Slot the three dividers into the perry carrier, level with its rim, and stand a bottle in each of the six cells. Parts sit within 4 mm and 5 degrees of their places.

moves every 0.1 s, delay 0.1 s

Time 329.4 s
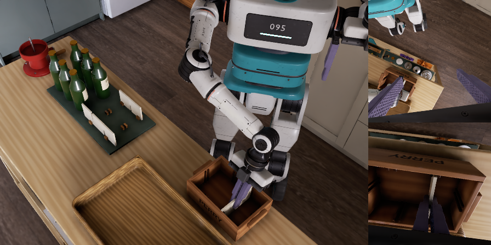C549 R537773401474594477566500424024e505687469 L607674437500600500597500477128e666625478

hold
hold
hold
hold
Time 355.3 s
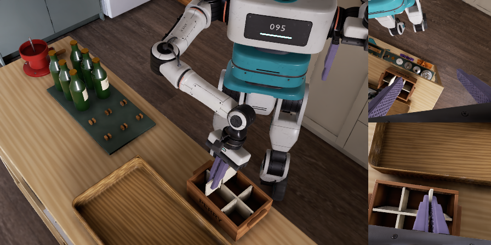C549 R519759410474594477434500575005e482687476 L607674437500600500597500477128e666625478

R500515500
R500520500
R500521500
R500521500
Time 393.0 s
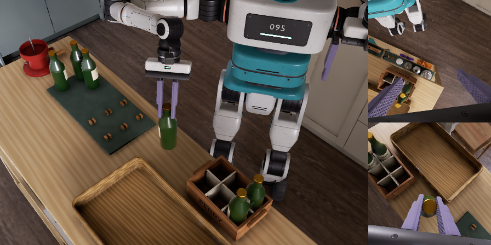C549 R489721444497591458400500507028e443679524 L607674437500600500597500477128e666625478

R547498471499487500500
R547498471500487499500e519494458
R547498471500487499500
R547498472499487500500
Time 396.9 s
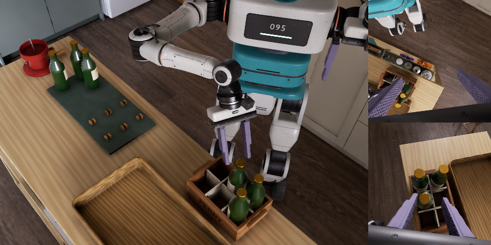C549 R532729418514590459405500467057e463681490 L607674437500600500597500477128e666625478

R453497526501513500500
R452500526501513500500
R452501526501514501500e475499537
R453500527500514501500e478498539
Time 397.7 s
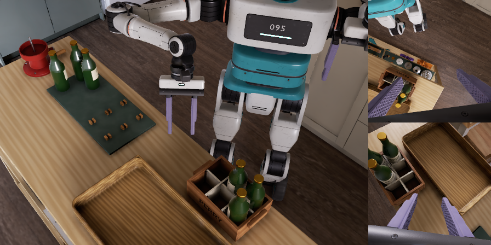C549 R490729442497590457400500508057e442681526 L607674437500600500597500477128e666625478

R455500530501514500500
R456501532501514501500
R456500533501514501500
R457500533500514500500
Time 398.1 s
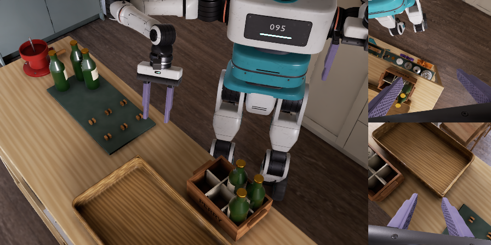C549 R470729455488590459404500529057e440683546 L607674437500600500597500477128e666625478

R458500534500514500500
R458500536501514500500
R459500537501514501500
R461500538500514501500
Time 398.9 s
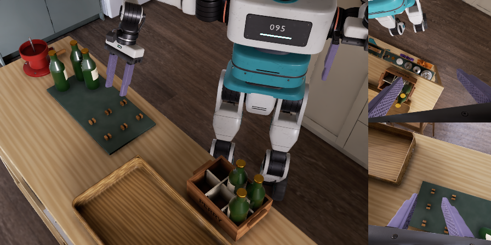C549 R435729489472591468425500566057e450685583 L607674437500600500597500477128e666625478

R466500543500514500500e520504530
R467500543501514501500e519502526
R468500544501514501500e519504524
R469500545500514500500
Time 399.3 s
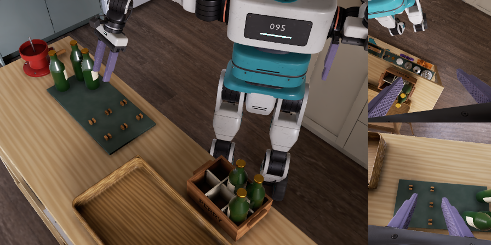C549 R420729508466591475441500581057e459686596 L607674437500600500597500477128e666625478

R470500546500514500500
R471500547501513500500
R472500547501513500500e516502514
R473500546500514501500e515502512
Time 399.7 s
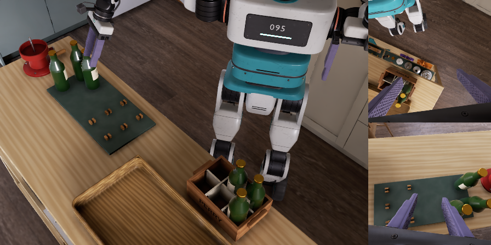C549 R407729529462591482459501591057e467687604 L607673437500600500597500477128e666625478

R475501544500513501500e514503511
R477503540501511500500
R483506529501508500500
R490508517501505501500
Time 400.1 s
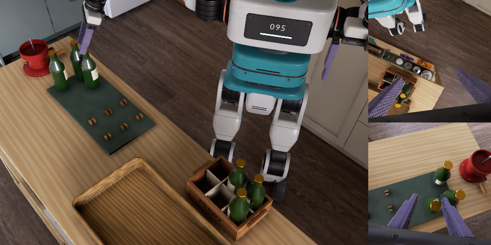C549 R397730545460591489474500597057e472688608 L607674437500600500597500477128e666625478

R496506508500503501500
R499502502500501500500
hold
hold
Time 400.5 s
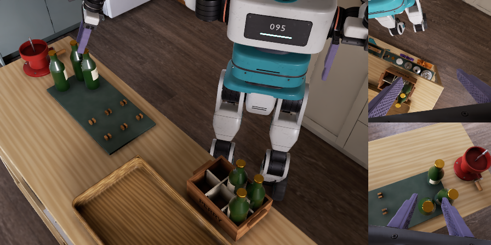C549 R396732547459591490477500597057e472688608 L607674437500600500597500477128e666625478

hold
hold
R500507500
R500516500
R501522500
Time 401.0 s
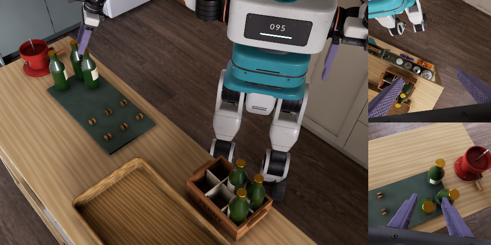C549 R396735547459591490477500597057e473688609 L607674437500600500597500477128e666625478

R501524500e504508502
R500521500
R500515500
R500508500
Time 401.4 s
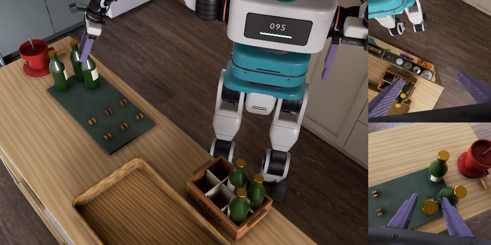C549 R396744547459591490476500597057e474691609 L607674437500600500597500477128e667624478

hold
R500500500
R500500500500500500460
R500500500500500500460
R500500500500500500460
hold
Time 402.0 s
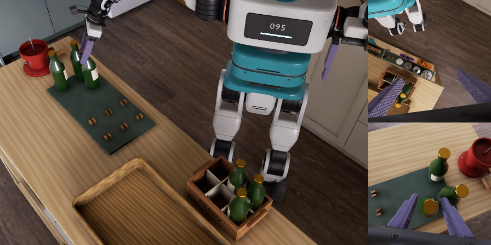C549 R396745547459591490477500597047e474691609 L607674437500600500597500477128e667624478

R500500500500500500463
hold
hold
hold
R500489500
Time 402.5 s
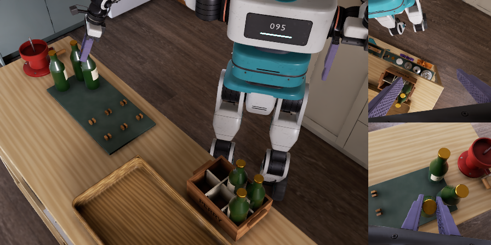C549 R396745547459591490477500597028e474691609 L607674437500600500597500477128e667624478

R501476499
R503461493500498500500e494493497
R509453486500496501500e490494493
R516457474500493501500
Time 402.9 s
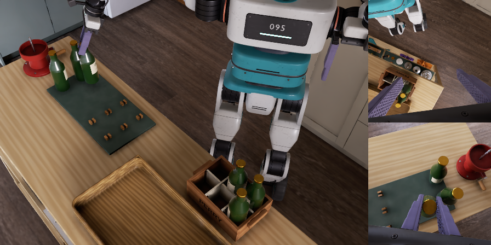C549 R398730544460591489474500596028e471688608 L606674437500600500597500477128e666625478

R522468464500490501500
R526481457499488500500
R528489454499487500500
R529495454500487500500e483500485
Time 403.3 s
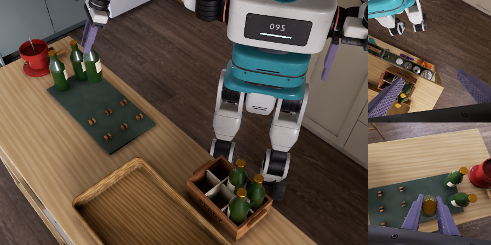C549 R409721527462591482458500591028e465685602 L606674437500600500597500477128e666625478

R530498453500487500500e480501480
R531498453500487500500
R532498455500487500500
R532499456499486500500
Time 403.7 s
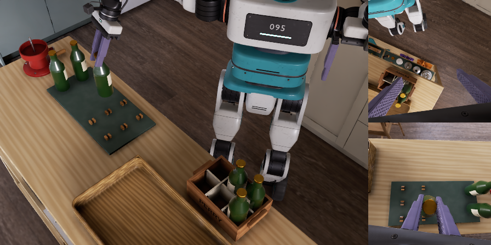C549 R422721506466591476441499580028e456684593 L606674437500600500597500477128e666625478

R532499455499486500500
R533498456500487500500
R534498456500487500500
R535498457499487500500
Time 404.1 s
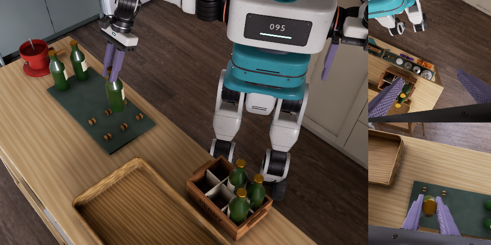C549 R437721486472591469425499567028e447682578 L606674437500600500597500477128e666625478

R535498458500486500500
R536498459500486500500
R536498459499487500500
R537499459499487499500
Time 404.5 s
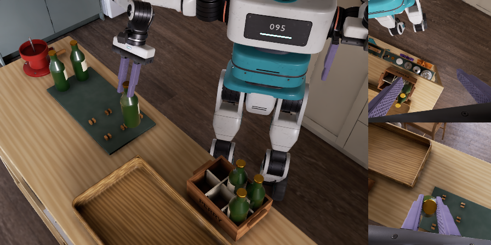C549 R453721468478591464413499550028e441682559 L606674437500600500597500477128e666625478

R538498460500487499500
R538498461500486500500e499498453
R539498461499486500500e502497455
R539498462499487500500e505498454
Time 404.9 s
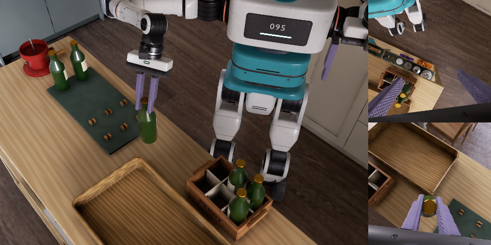C549 R470721450487591460405500531028e440682538 L607674437500600500597500477128e666625478

R540498463500487500500e508499453
R540497463500487500500e510497456
R541498464499487500500
R542498464499486500500
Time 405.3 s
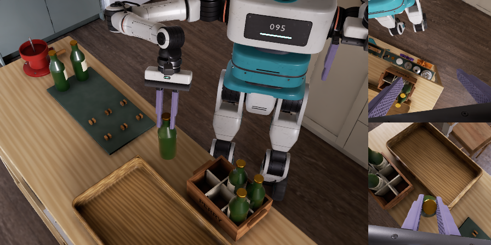C549 R488721434495591459401500511028e445681517 L606673437500600500597500477128e666624478

R542499465500486500500
R541498465500487500500
R541498465499487499500
R542497465499487499500
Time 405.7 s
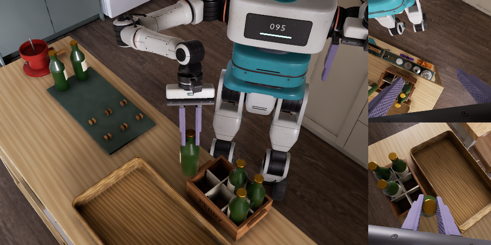C549 R506721418504591459400500490028e455681499 L607674437500600500597500477128e666625478

R541498467499487500500
R538500469499488500500
R532503473499490500500
R523507480499493500500
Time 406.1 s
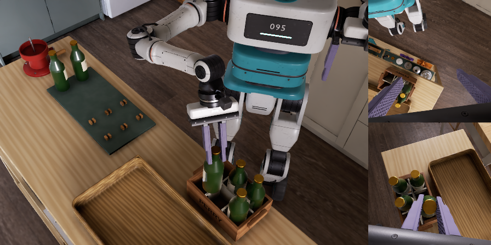C549 R523722404511591460404500473028e468681486 L607674437500600500597500477128e666625478

R513508488499495500500
R505505496
R501500500
hold
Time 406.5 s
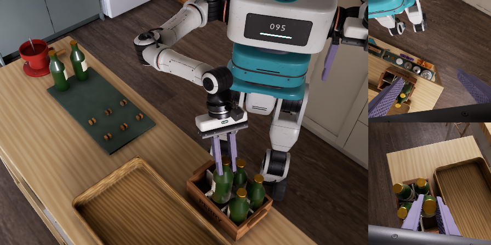C549 R527725401513591460405500468028e471683483 L606674437500600500597500477128e666625478

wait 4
R499497501
hold
hold
hold
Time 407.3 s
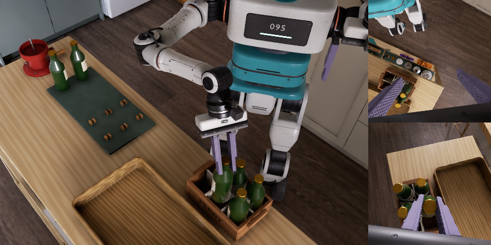C549 R527725401513591460405500468028e471683483 L607674437500600500597500477128e666625478

R501504501
R502510501
R502516501
R501520500e497505502
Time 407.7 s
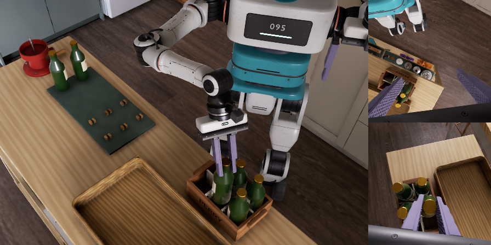C549 R528729401513590460405500468028e470685484 L607674437500600500597500477128e666625478

R499523501e498508502
R499521501e499510501
R500520501
R500520501
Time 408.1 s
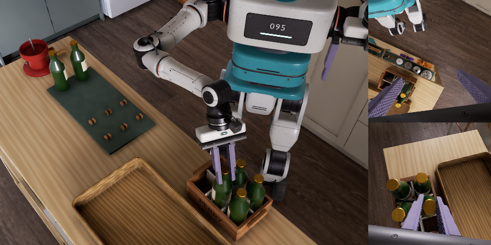C549 R527740401513591460405500468028e469689485 L607674437500600500597500477128e666625478

R500512500
R500510501501500500529
R500504500500500500500
hold
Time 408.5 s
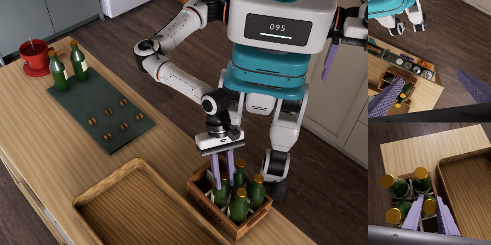C549 R527745401513591460405500468028e470692485 L607674437500600500597500477128e666625478

hold
hold
hold
hold
hold
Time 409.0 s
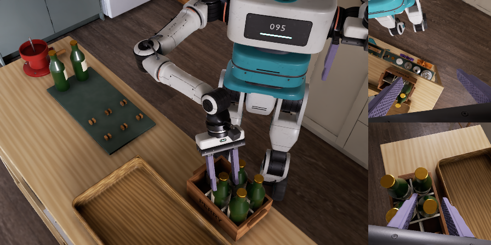C549 R527744401513591460405500468057e469691485 L607674437500600500597500477128e666625478

hold
R500501500
hold
R500501500
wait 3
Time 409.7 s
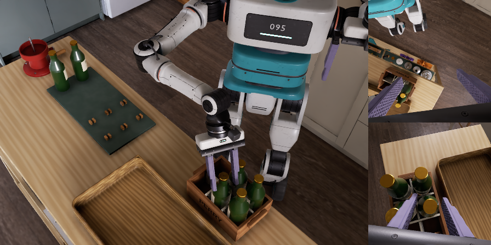C549 R527745401513591460405500468057e469692485 L607674437500600500597500477128e666625478

R500489500
R498477502500501500500
R489469510500503500500
R477468520500506500500
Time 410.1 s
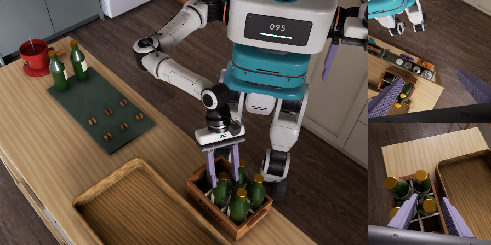C549 R525736403512591460405500470057e468688486 L607674437500600500597500477128e666625478

R467475528500510500500
R461486533501511500500
R459494535501512500500
R458498536501512500500
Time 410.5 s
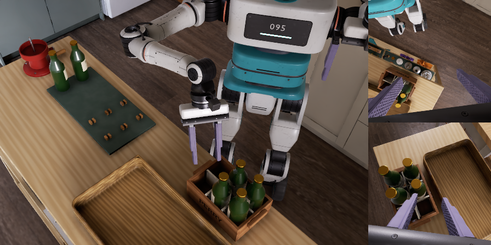C549 R509729416506590458401500486057e455685499 L607674437500600500597500477128e666625478

R458500536501512500500
R458500536501512500500
R459501537501512500500
R459501536500512500500
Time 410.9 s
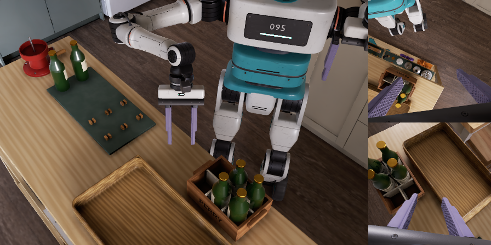C549 R491729432498591458400500505057e445685517 L607674437500600500597500477128e666625478

R458501536500512500500
R459500536501512500500
R459500536501512500500
R459500536501512501500
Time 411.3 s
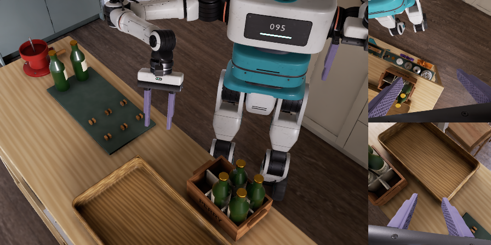C549 R472729448491590458403501523057e440685539 L607674437500600500597500477128e666625478

R459500537501512501500
R459500536501511500500
R459500536501511500500
R458501537501512500500
